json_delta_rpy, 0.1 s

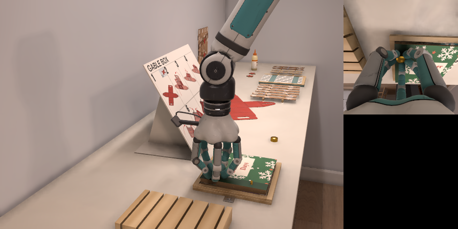R 640 33 843, 0 0 -100, -85 -53 0, 20, tips 0 -17 146, 18 -2 145, 10 15 146, -8 17 146, -17 -8 146. Camera 519 776 1244, 28 -90 -32, -96 -29 -2

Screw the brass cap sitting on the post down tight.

{"arm": {"position": {"x": 0.0, "y": -0.1, "z": 0.0}, "rotation": {"roll": 0.0, "pitch": 0.0, "yaw": 11.3}, "grip": 0.14, "thumb": {"thumb_x": 0.0, "thumb_y": -1.4, "thumb_z": 0.0}, "index": {"index_x": 1.4, "index_y": -0.9, "index_z": 0.2}, "middle": {"middle_x": 0.7, "middle_y": 1.3, "middle_z": 0.0}, "ring": {"ring_x": -1.0, "ring_y": 1.0, "ring_z": 0.0}, "little": {"little_x": -2.1, "little_y": -0.3, "little_z": 0.3}}}
